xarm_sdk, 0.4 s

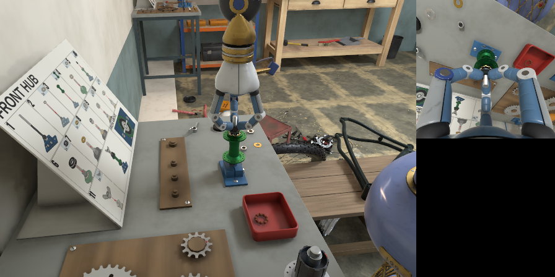R 361 -292 128, 0 0 -100, 37 93 0, 12, tips 0 -13 132, 12 7 133, -13 8 133. Base. Camera 619 215 451, -31 -79 -53, -93 37 -1
arm.set_servo_cartesian([360.8, -291.9, 128.1, 180.0, -0.1, 158.4])
arm.set_gripper_position(71)
arm.move_thumb(0.0, -13.4, 131.6)
arm.move_index(11.6, 6.7, 132.8)
arm.move_middle(-12.5, 8.3, 133.0)
base.move(0.0, 0.0, 0.0)

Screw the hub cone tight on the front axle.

arm.set_servo_cartesian([361.1, -293.2, 127.8, 180.1, 0.3, 101.7])
arm.set_gripper_position(0)
arm.move_thumb(0.0, -11.9, 130.7)
arm.move_index(6.9, 3.8, 129.2)
arm.move_middle(-7.0, 4.1, 129.3)
base.move(-0.2, 0.0, 0.0)
